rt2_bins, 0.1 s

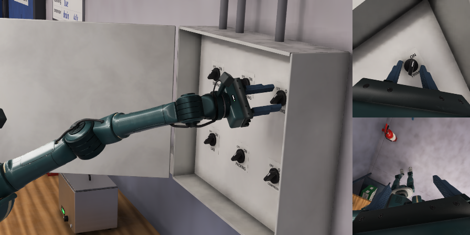R 386 -229 1501, 0 0 -100, 0 -100 0, 110. L 747 435 1572, 79 60 11, 49 -51 -71, 46. Camera 1022 -952 1858, -34 91 -24, 93 36 4

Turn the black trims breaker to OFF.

0 128 128 128 128 128 128 0 128 129 128 128 128 128 242
